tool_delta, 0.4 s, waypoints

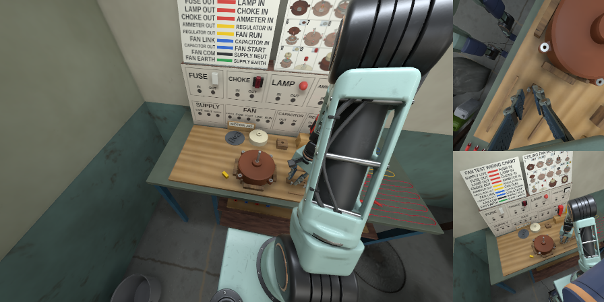R 319 635 343, 0 100 -1, -57 1 82, 23. Base. Camera 721, 0 78 63, 100 0 0

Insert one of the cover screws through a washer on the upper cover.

R497500530499499500500 B500500500
